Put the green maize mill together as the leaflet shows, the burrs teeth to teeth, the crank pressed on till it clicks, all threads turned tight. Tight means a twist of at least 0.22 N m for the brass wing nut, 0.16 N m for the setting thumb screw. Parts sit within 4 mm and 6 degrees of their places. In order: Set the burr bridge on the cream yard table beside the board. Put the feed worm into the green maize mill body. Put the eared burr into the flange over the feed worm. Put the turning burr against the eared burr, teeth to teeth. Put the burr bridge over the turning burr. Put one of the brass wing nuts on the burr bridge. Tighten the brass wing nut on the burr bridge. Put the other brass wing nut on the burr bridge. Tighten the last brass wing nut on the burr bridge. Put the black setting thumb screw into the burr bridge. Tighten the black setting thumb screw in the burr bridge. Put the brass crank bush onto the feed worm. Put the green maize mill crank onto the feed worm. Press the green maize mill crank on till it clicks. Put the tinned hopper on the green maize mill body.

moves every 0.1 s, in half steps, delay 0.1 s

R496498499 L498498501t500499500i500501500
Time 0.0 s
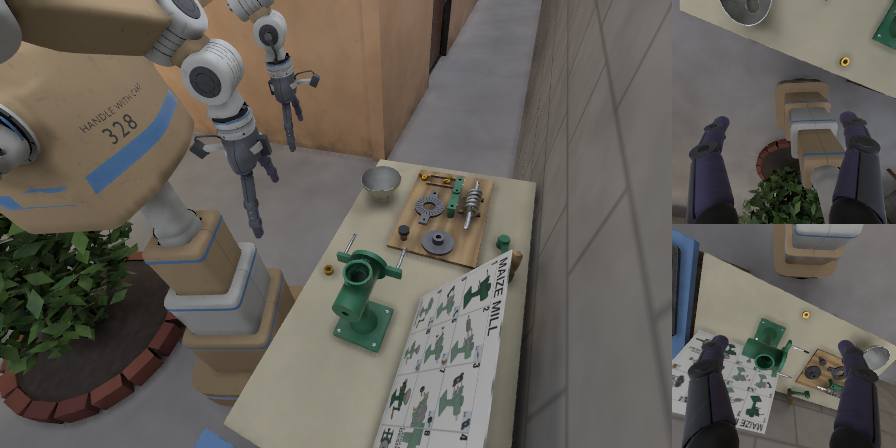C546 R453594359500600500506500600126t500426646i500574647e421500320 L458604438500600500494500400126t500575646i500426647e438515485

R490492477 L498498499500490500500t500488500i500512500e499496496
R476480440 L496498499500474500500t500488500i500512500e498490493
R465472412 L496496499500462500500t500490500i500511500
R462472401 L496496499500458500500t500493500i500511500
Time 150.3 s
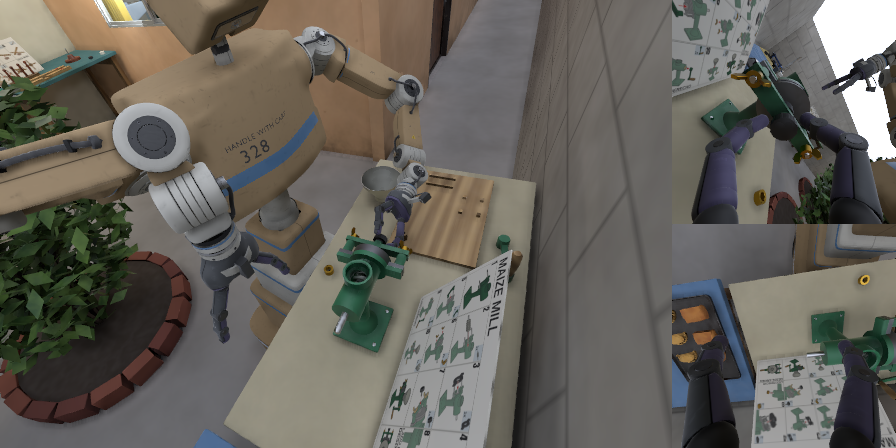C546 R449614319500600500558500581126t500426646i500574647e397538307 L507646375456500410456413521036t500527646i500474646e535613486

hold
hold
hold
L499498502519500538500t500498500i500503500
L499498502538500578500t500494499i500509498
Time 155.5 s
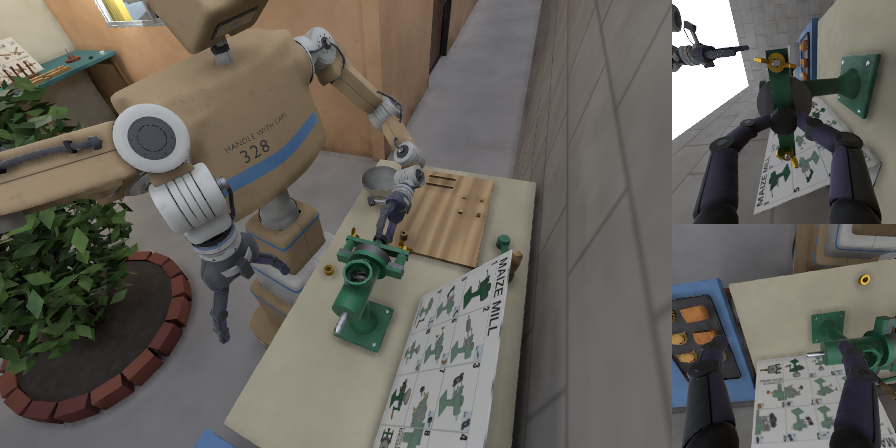C546 R449614319500600500558500581126t500426646i500574647e397537307 L506647375456500410506600497025t500520645i500479645e521628491

L499494504450500398500
L499494504450500400500e521480497
L499494504450500400500
L499494504450500398500
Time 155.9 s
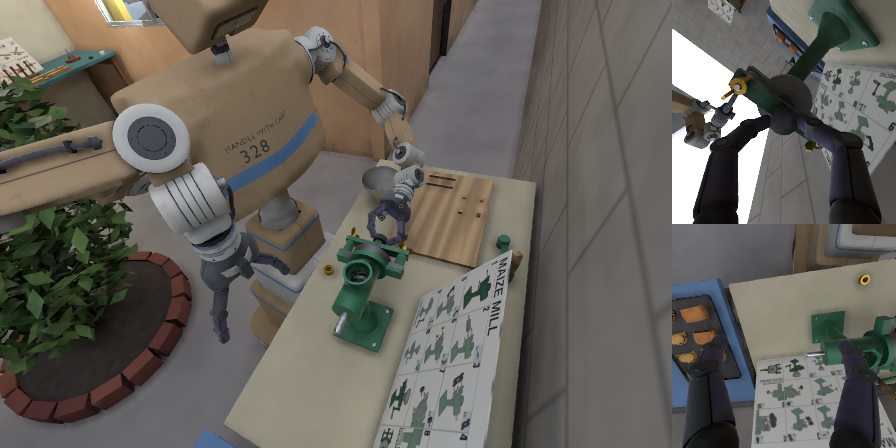C546 R449614319500600500558500581126t500426646i500574647e397537307 L506647375456500410574557464025t500521645i500479646e525625491

L499494504451500401500
L497494503451500401500
L497494505450500398500
L497496505450500400500
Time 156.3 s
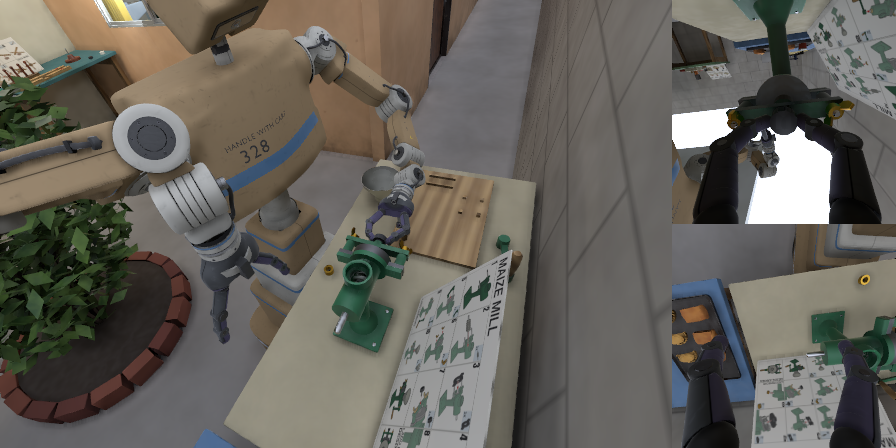C546 R449614319500600500558500581126t500426646i500574647e397537307 L506647375457500410589482457025t500521645i500479645e528621491

L497496505450500400500
L497496505450500398500
L497496505450500398500
L497496505454500405500
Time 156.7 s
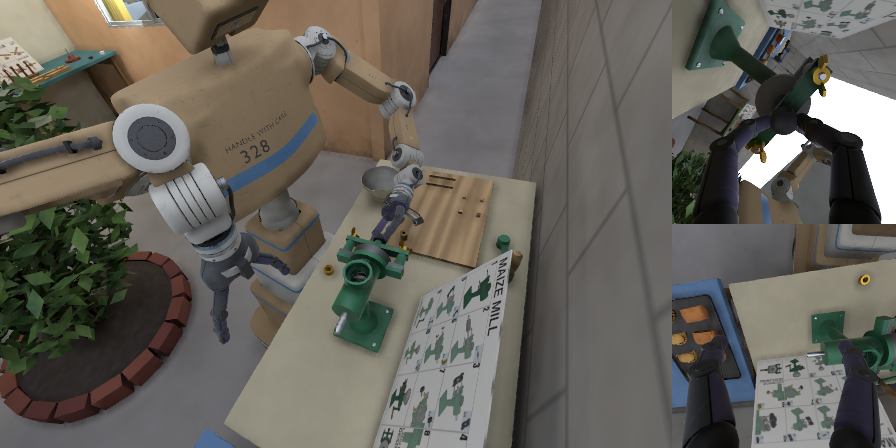C546 R449614319500600500558500581126t500426646i500574647e397537307 L506647375457500410551418476025t500521645i500479646e530619490

L501498504471500437500
L506500502487500472500
hold
L508498500
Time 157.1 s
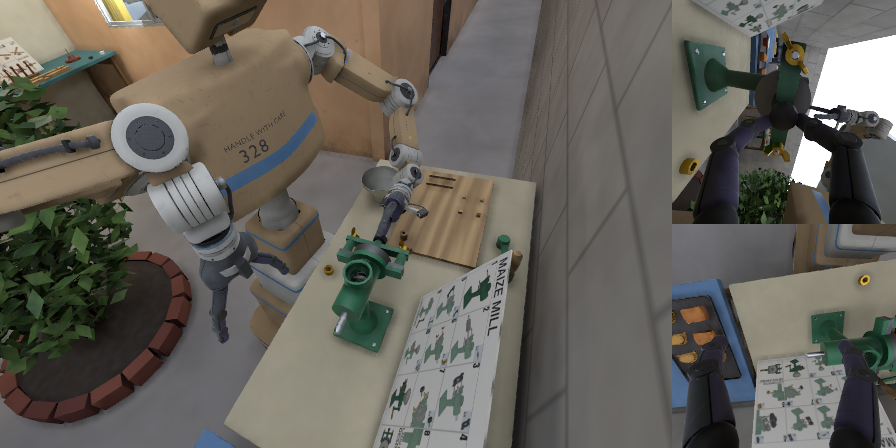C546 R448614319500600500558500581126t500426646i500574647e397537307 L505647375455499410518402492023t500520645i500480645e532617489

R502500509500498500500t500505500i500494500 Lt500482493i500526489
R508518533500486494500t500512500i500488500e505494503 Lt500494498i500510497
R515536560499472489500t500511500i500489500e510486509 L511498507t500501500i500499500
R521548578500464485500t500509499i500490499e521492507 L527496540502498499500t500503500i500497500
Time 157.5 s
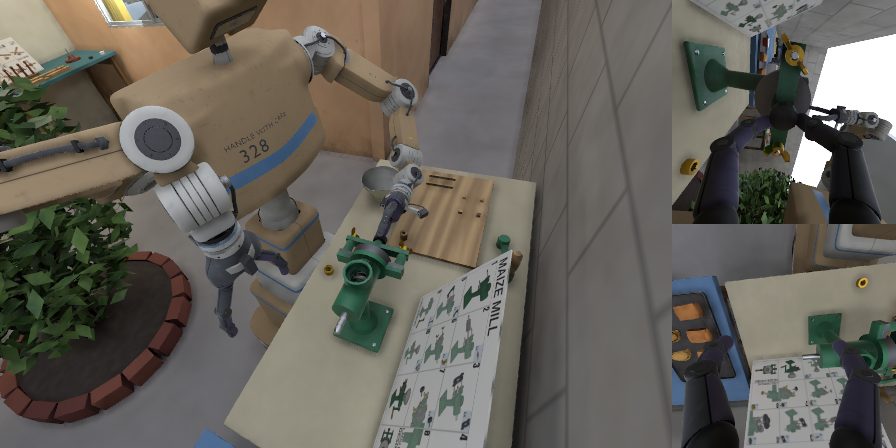C546 R450616322502600500553499585113t500434646i500564647e398537307 L505647375456499410518402492025t500521645i500479646e532617489

R522550582500462485500t500507500i500489500e533510500 L540488577507498496500t500504500i500496500e521458563
R520550584502462484500t500506500i500489500e543526495 L538460591514500493500t500507500i500494500
R518552581502462484500t500506500i500488500 L527428579521500491500
R519554579502462484500t500507500i500489500 L515406562523502490500
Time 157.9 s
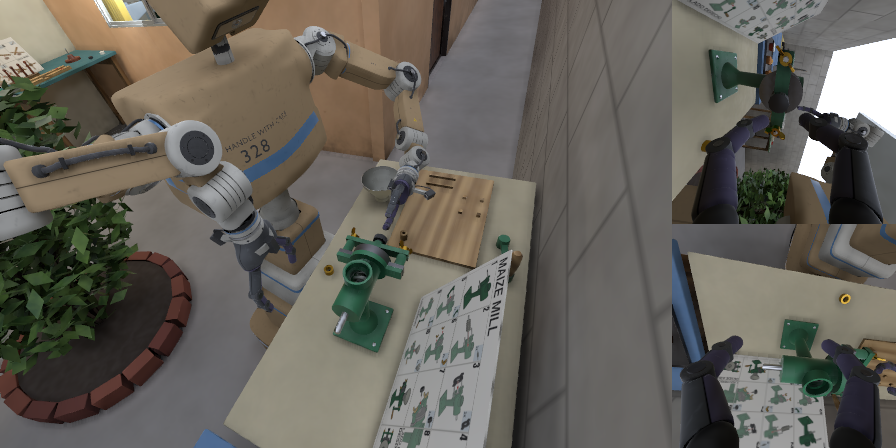C546 R454626336510600501532496595094t500443646i500553647e404538308 L512644387457505410515402487035t500526646i500475646e536609500

R519556577500462484500t500507500i500489500 L507394551523502490500
R520556575500462484500t500508500i500488500 L503390542523502490500
R518556573500462484500t500508500i500488500 L502392540523502490500
R518558575502462484500t500508500i500488500e574548517 L504400540523502491500
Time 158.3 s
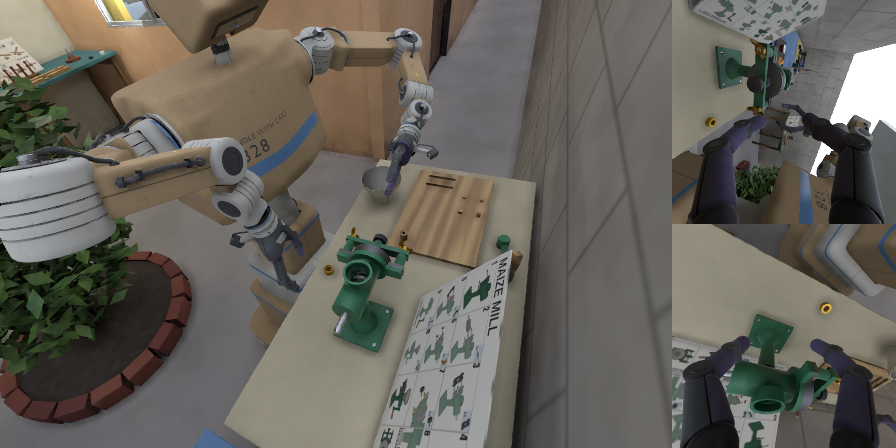C546 R458638352519598505506494600071t500452646i500539647e418544309 L514625398458523412508404472041t500529646i500471646e539590514

R518558573502462484500t500508500i500495500 L504414538520502493500
R519560571500462484500t500511500i500495500 L503438528514502493500
R517564569500462484500t500512500 L502462517509500496500
R516568566500462484500t500504499i500492498 L500480508
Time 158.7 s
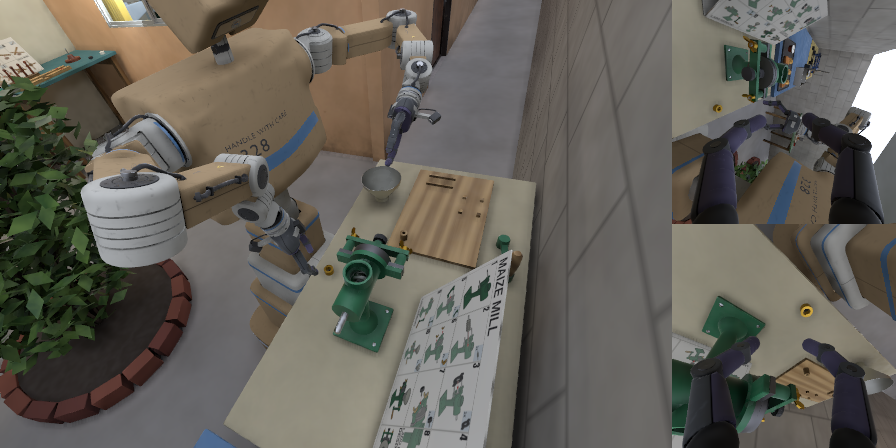C546 R463651368527595512476495597047t500465646i500529647e434555313 L516608406460537416501409459041t500529646i500471646e537578521

R515570562502464484500t500516496i500474491
R511572552500464484500t500506499i500493498
R508566541500468485500t500500501i500508502
R506552526501476488500
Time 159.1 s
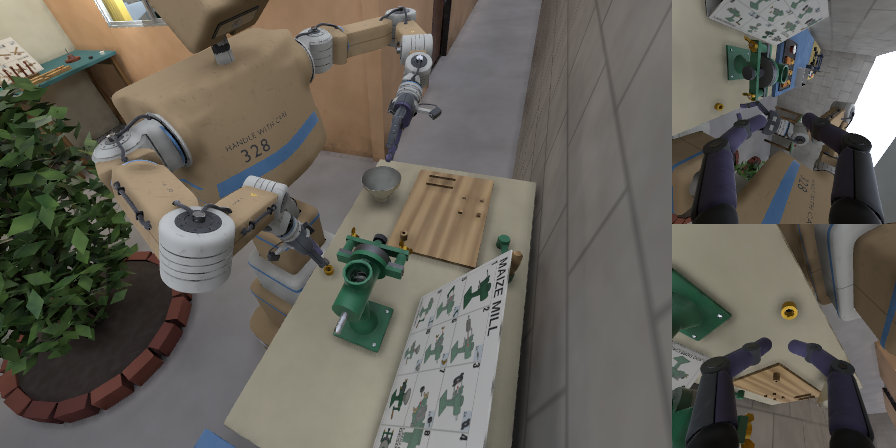C546 R466666380532592520452498588021t500477644i500514643e441574316 L516607407460538417502409458041t500529646i500471646e537576522

R501536511502486492500
R498524501e484524492
R498518499499498498500e494516498
R498510501e496512499
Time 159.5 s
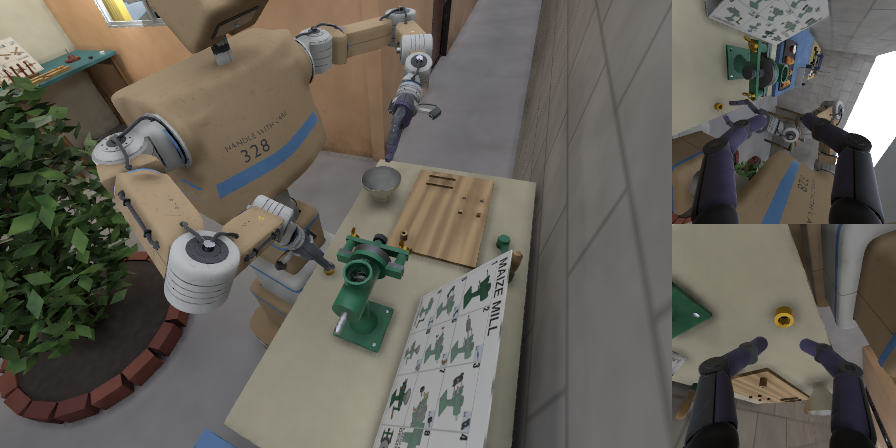C546 R467673383534591524444499583037t500472646i500526646e438585315 L516607407460538417502410457041t500529646i500471646e537576522

Re495510497
hold
R498498499
hold
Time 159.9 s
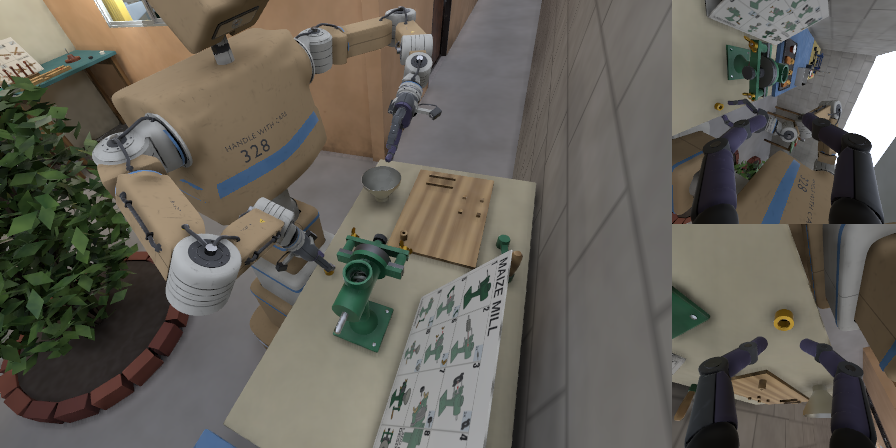C546 R467674383535591523444500583038t500472646i500527646e437587315 L516607407460538417502409458041t500529646i500471646e537577522

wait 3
R499498498 L494496498
L495496497
hold
hold
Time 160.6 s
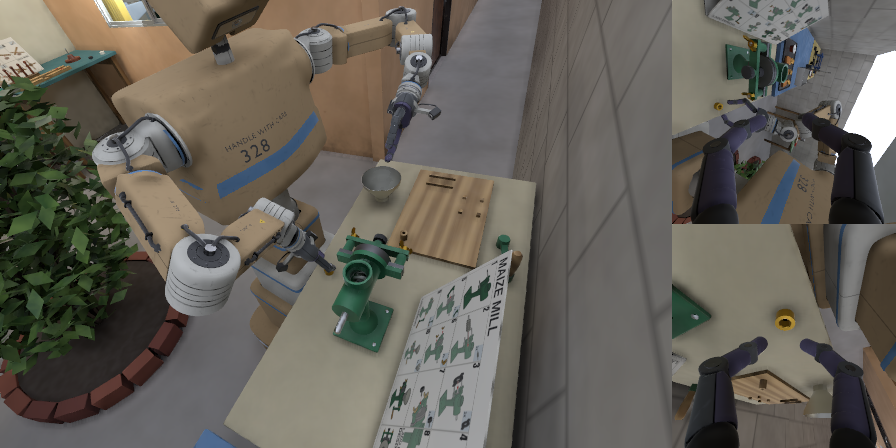C546 R467675383535591523444500583038t500472646i500527646e437587315 L516607407460538417502409458041t500529646i500471646e537576522

hold
R494528498502500499500
R492554498e471546492
R492554498
R496532499
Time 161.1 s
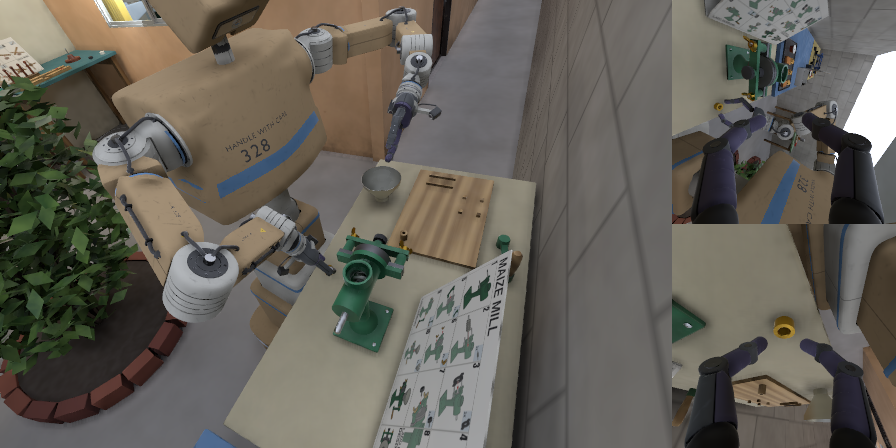C546 R467680383535591524444499583038t500472646i500527646e434592315 L516607407460538417502409458041t500529646i500471646e537576522

R498514499
R498504499
hold
hold
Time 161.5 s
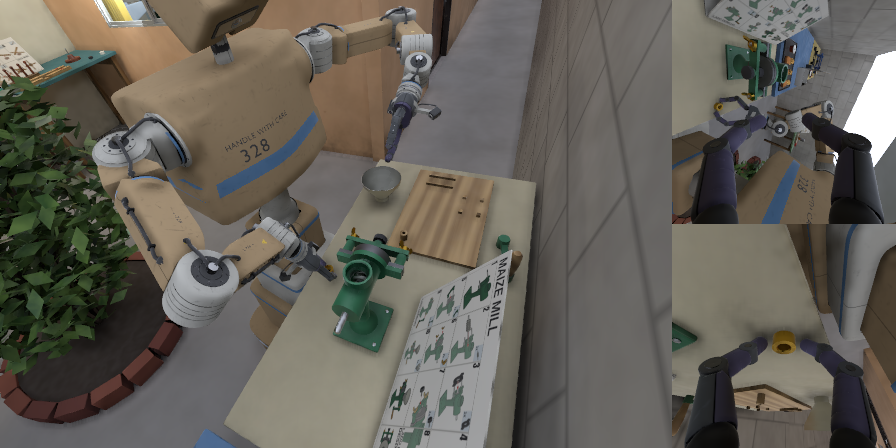C546 R467684382535590524444500583038t500473646i500527646e433595315 L516607407460538417502409458041t500529646i500471646e537576522

Rt500504500i500496500
hold
Rt500504500
Rt500505500i500496500
Ri500496500
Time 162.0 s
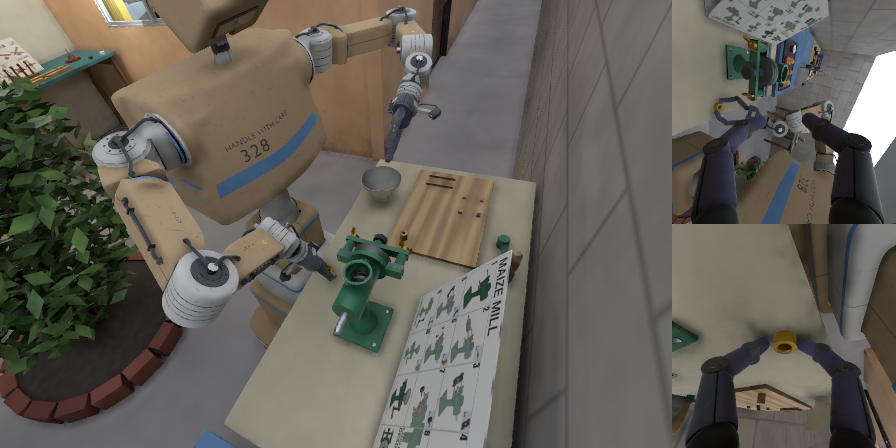C546 R467684382535590524444500583032t500475646i500523646e433595315 L516607407460538417502409458041t500529646i500471646e537576522

Rt500505500i500496500
Rt500505500i500496500
Rt500505500i500496500
Rt500501500i500499500
Rt500505498i500493498
Rt500509496i500487495
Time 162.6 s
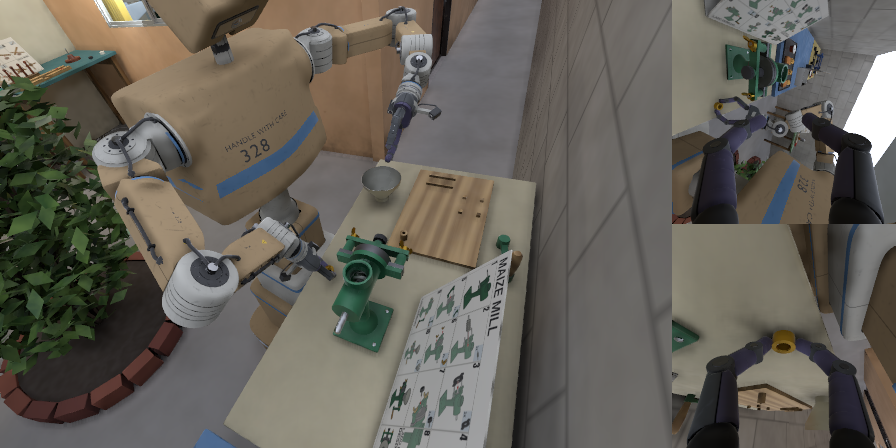C546 R467684382536590524444500583025t500479647i500520647e433595315 L516607407460538417502409458041t500529646i500471646e537576522

Rt500512496i500484494
hold
R496500501
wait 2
R496474499506500502500
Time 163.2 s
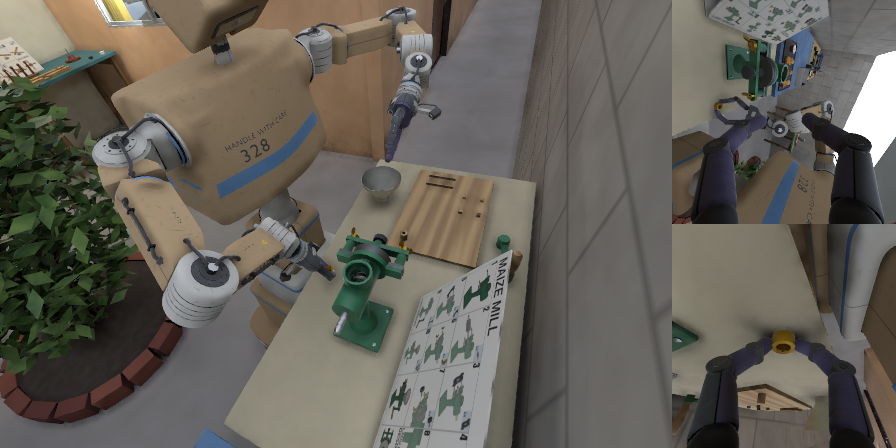C546 R467684382536590524444500583022t500480646i500518646e433595315 L516607407460538417502409458041t500529646i500471646e537576522

R495448495512504501500
R497436479522510502500
R495444464530516504500
R497454450534518503500
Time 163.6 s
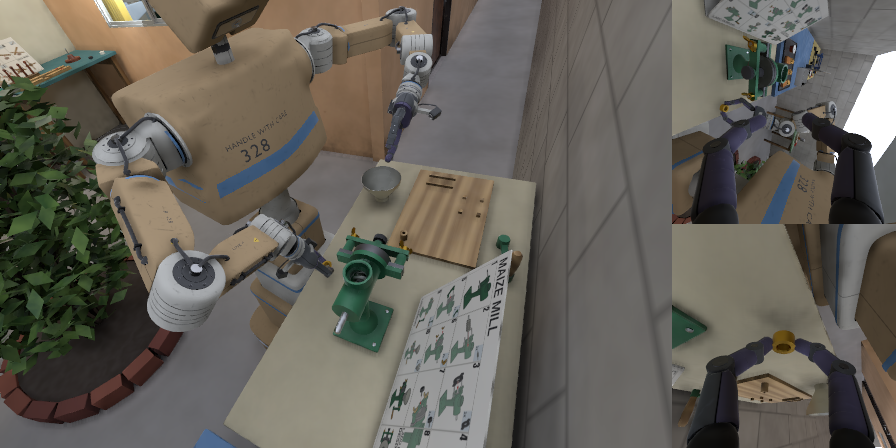C546 R467676381536589530447493584022t500480646i500519646e428590310 L516607407460538417502409458041t500529646i500471646e537576522

R499458442537518501500
R498464437539518502500
R498470437537518501500
R496472435537518501500t500509497i500487496
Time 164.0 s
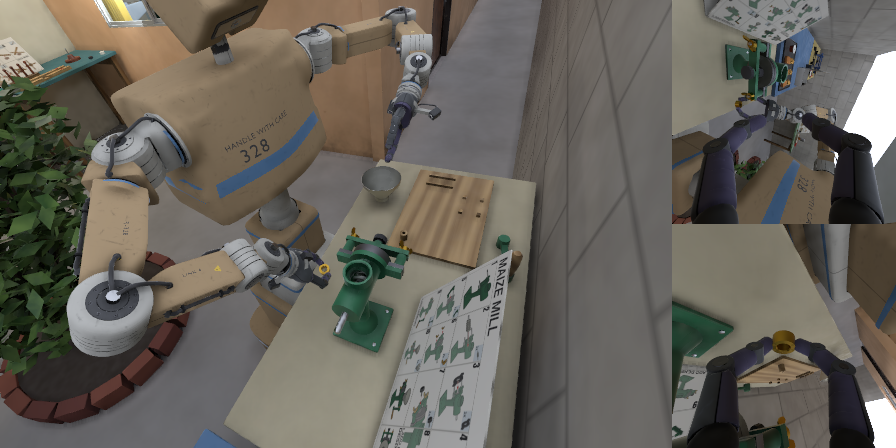C546 R467668370538580546458471586022t500480646i500519646e407585301 L516607407460538417502409458041t500529646i500471646e537576522

R498474435537518501500t500508497i500488496
R498476435538518504500t500507498i500490497
R498478437536518503500t500506498i500491497
R498478435536518503500t500504499i500494498
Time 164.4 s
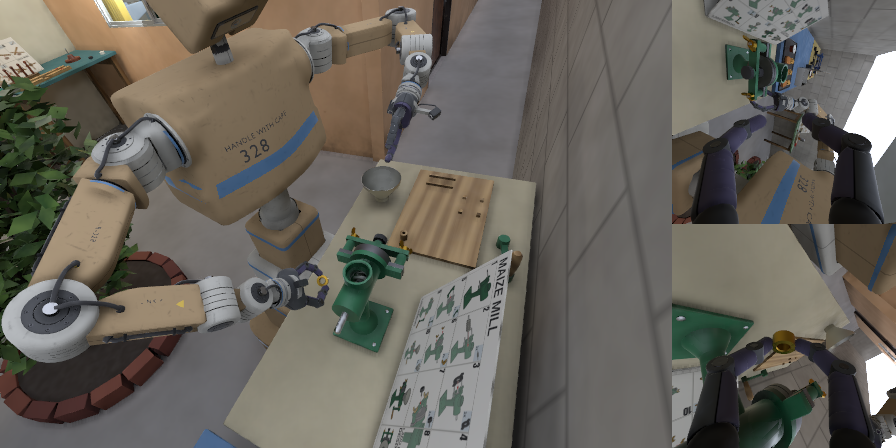C546 R467663357544567560470448580022t500480646i500519646e392584299 L515607406460538417502409457041t500529646i500471646e537576522

R496480435536518503500
R498482435537518501500
R498482437537518501500
R500482438537518501500
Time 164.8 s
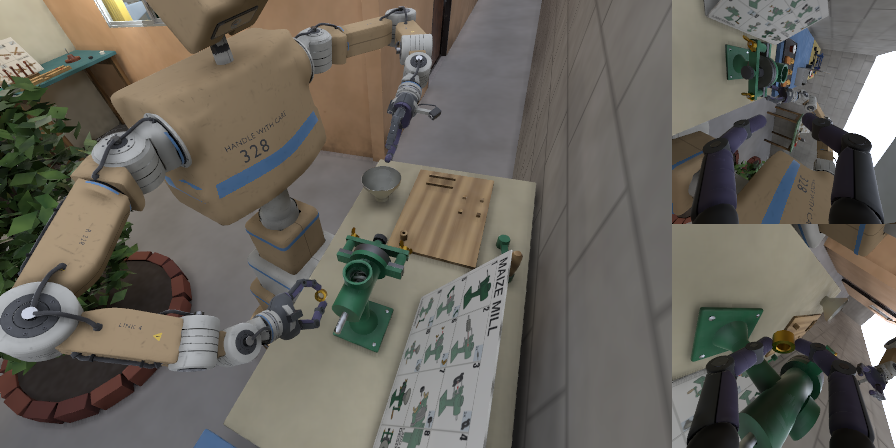C546 R467659344551551569480429568023t500479646i500519646e385585299 L515607406460538417502410457041t500529646i500471646e537576522

R500482436537518501500t500505498
R500484438536518503500t500506498i500492498
R502484438536518503500t500507498i500490497
R502482438537518501500t500508497i500489496
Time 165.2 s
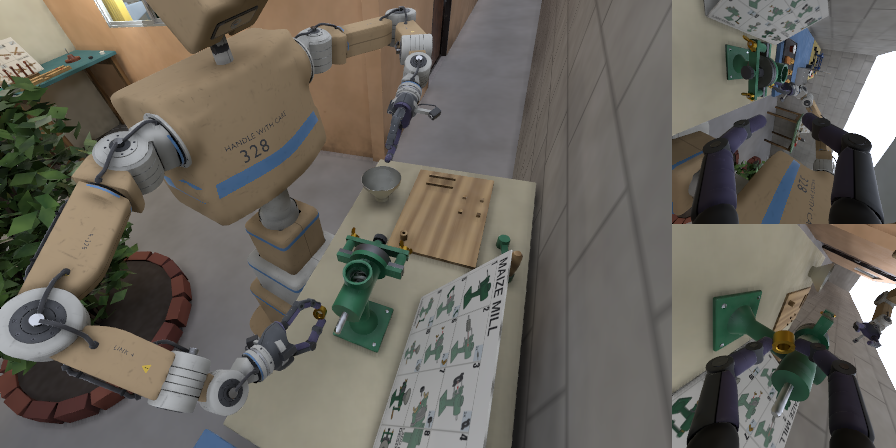C546 R467655332558536573488415551023t500479646i500519646e383589301 L515607406460538417502410457041t500529646i500471646e537576522

R502482438535518501500t500510497i500487496
R504482437534520503500i500486495
R506484437536520503500t500511496i500485494
R511482441537520501500
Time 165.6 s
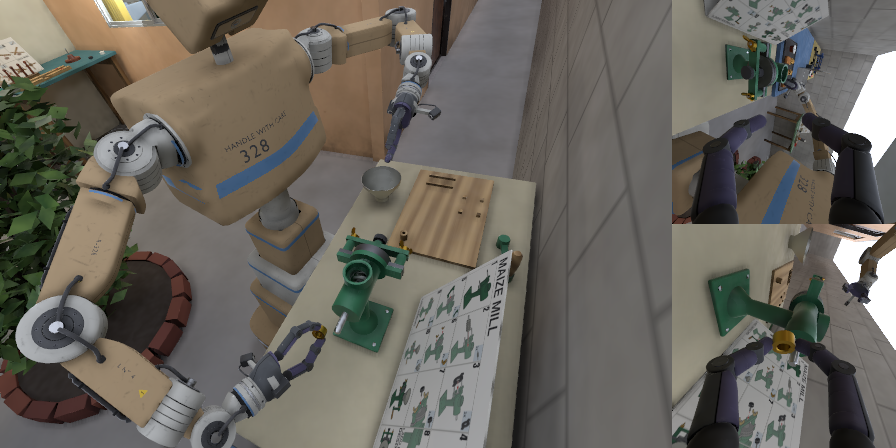C546 R468652319567519572495405530022t500480646i500519646e384597303 L515607406460539417502410457041t500529646i500471646e537576522

R515482450535518501500
R519486476529516501500
R517492505518510501500
R513494520510506501500t500507498i500490497
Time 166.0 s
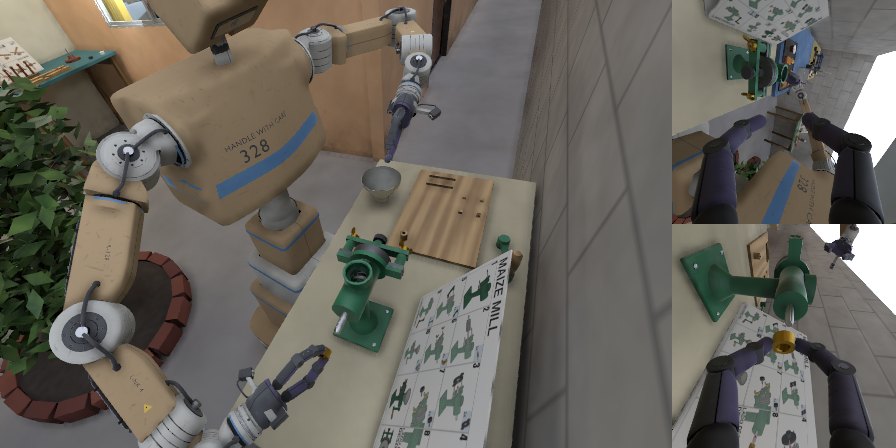C546 R471648307576502565500400503022t500480646i500518646e387606306 L515607406460539417502410457041t500529646i500471646e537576522

R509494521t500504499i500494498
R507496514
R502498507
R501498504
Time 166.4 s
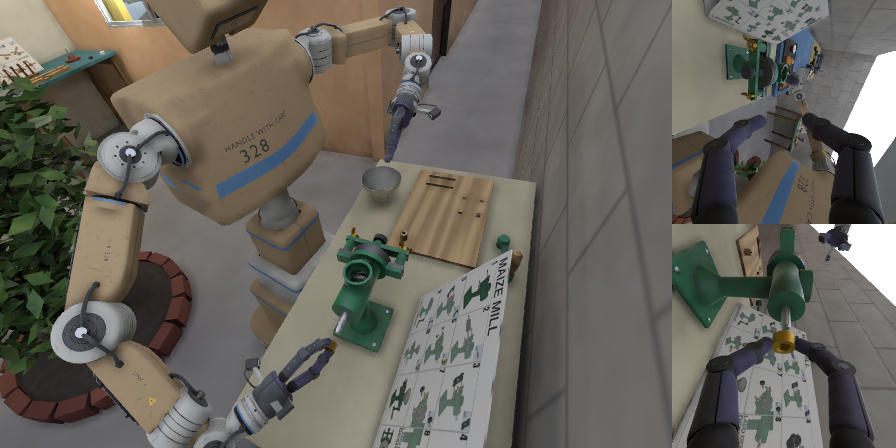C546 R473648310578499563500400499023t500479646i500519646e385607307 L515607406460538417502410457041t500529646i500471646e537576522

hold
hold
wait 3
R499496504
hold
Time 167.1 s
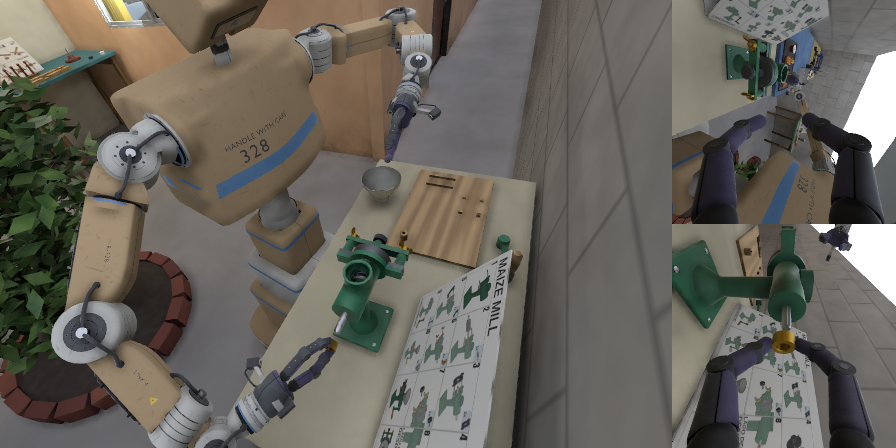C546 R474648310578500563500400499023t500479646i500519646e385607307 L515607406460538417502410457041t500529646i500471646e537576522

hold
hold
R502492509498500499500
R506490516498500501500
R506490516498500501500
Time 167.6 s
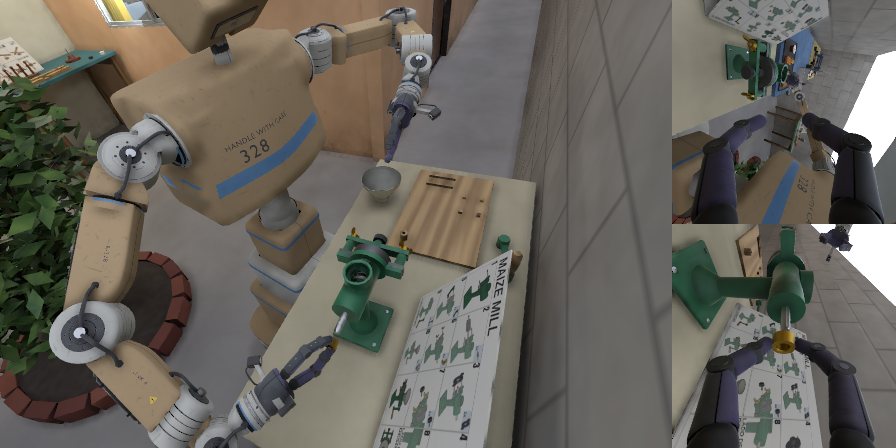C546 R474647311578500563500400500023t500479646i500519646e385607307 L515607406460538417502410457041t500529646i500471646e537576522

R505494514
R503496511
R503496513
R503496511
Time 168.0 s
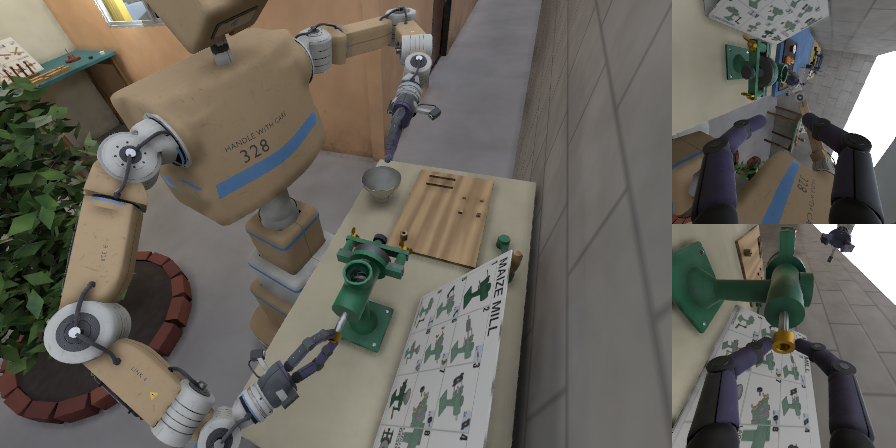C546 R476647314578501563501400500023t500479646i500519646e384606307 L515607406460538417502410457041t500529646i500471646e537576522

R505498514
R509498523
R514496535
R515496537
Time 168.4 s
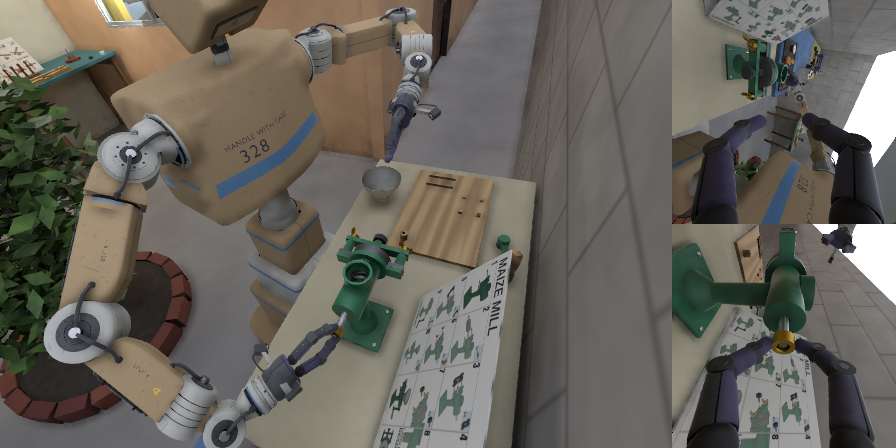C546 R477647316578501563501400500023t500479646i500519646e383606307 L515607406460538417502410457041t500529646i500471646e537576522

R514496535t500506498i500493498
R509496527t500507497i500491497
R506496516t500506498i500493498
R500498506t500507498i500491497
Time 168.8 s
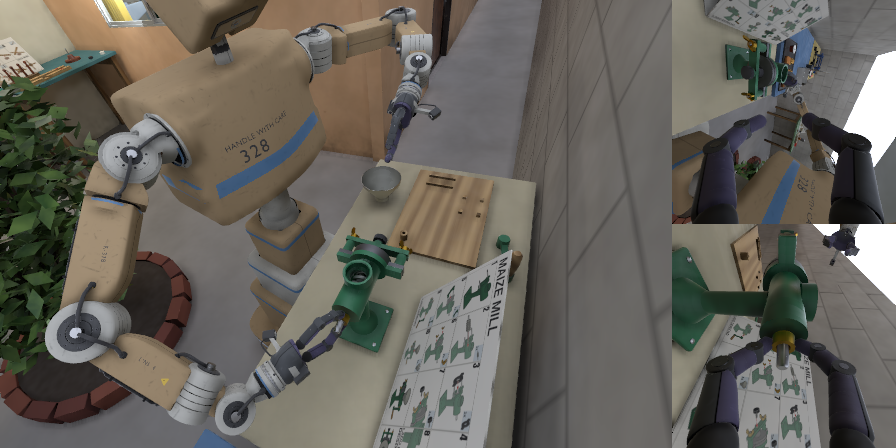C546 R480647323578501563501400500023t500480646i500519646e383607307 L515607406460538417502410457041t500529646i500471646e537576522

Rt500508498i500490497
Rt500509497i500488496
Rt500510496i500486495
Rt500508497i500489496
Rt500502499i500496499
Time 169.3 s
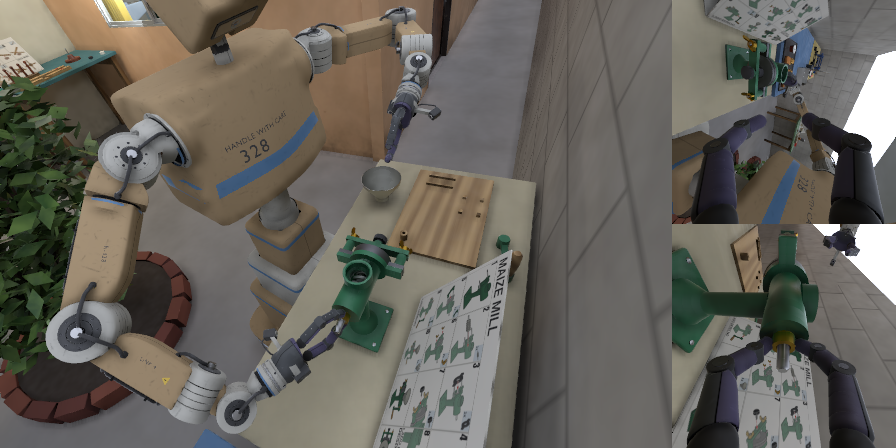C546 R480647324578501563501400500022t500480646i500519646e383607308 L515607406460538417502410457041t500529646i500471646e537576522

Rt500499500i500501500
Rt500497500i500503500
Rt500495500i500505500
Rt500494500i500507500
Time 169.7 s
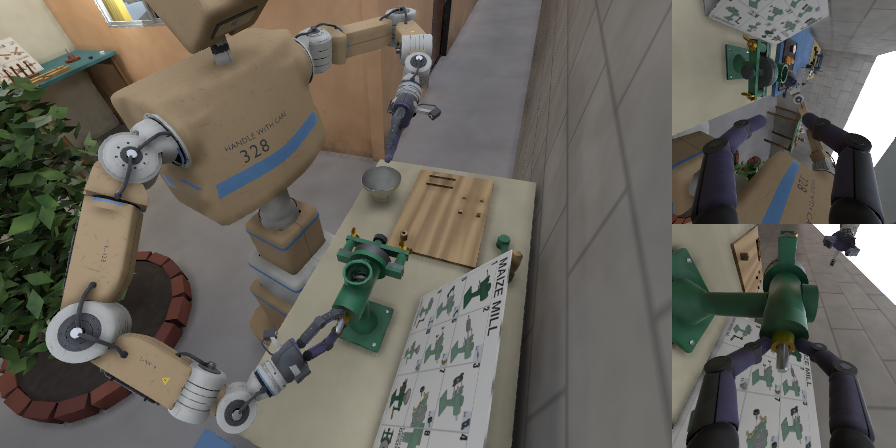C546 R480647324578501563501400500027t500477646i500521646e383607308 L515607406460538417502410457041t500529646i500471646e537576522

Ri500505500
Rt500498500
R497496497
R482496466499504504500
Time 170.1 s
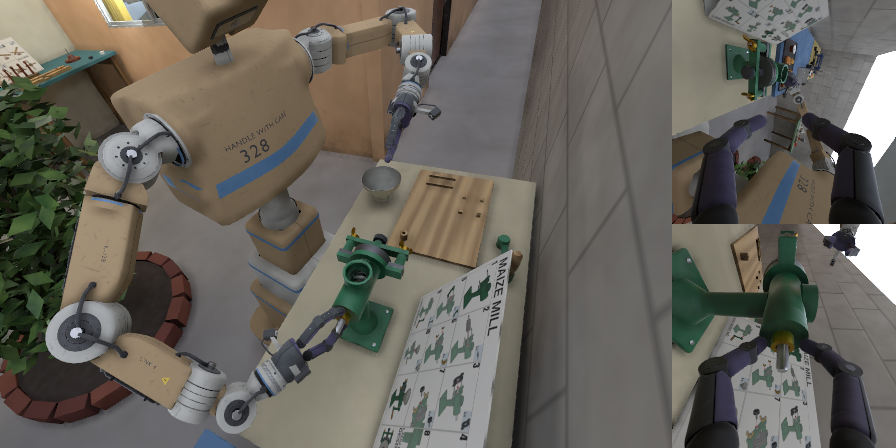C546 R480647324578501563501400500038t500472646i500526646e383607308 L515607406460538417502410457041t500529646i500471646e537576522

R465494435499510510500
R461486428501516519500
R467476444501522527500e452448487
R478456467500526531500e439432488
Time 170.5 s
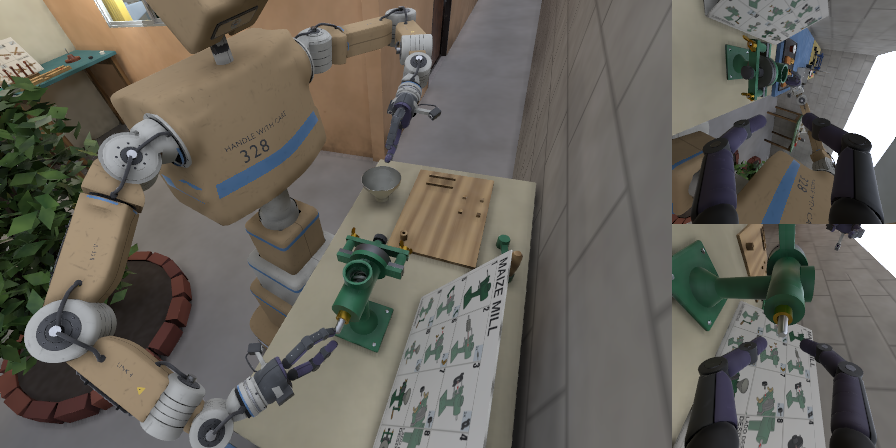C546 R475646313581506558508400500038t500472646i500527646e378603306 L515607406460538417502410457041t500529646i500471646e537576522

R487440488500526531500e438424492
R496434507502526532500
R500430516502526532500
R501428521500526531500
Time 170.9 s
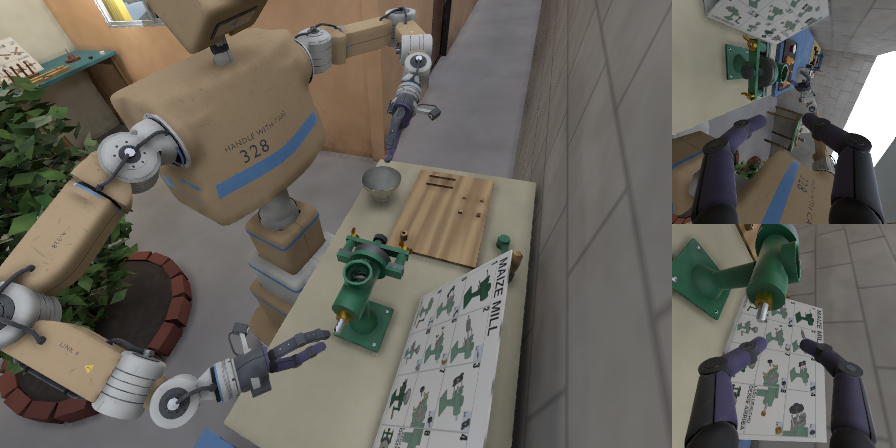C546 R473635309587527541532405494038t500472646i500527646e366588305 L515607406460538417502410457041t500529646i500471646e537576522

R501428519500526531500
R498430516500526531500
R495428511502526532500
R491428502502526532500
